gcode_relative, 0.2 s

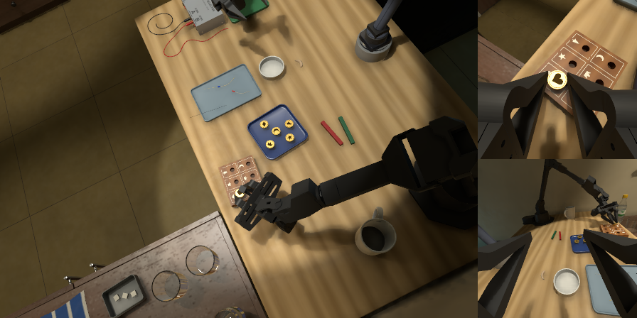R 306 -149 212, -14 98 -10, 99 14 -8, 66. L 560 242 46, 36 -60 -71, -86 -50 -1, 24. Camera 533 509 938, -1 -37 -93, -89 42 -16

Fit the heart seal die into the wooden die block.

T2 G91 G1 X0.0 Y-0.4 Z-4.0 A0.0 B0.0 C-0.1 S13.7
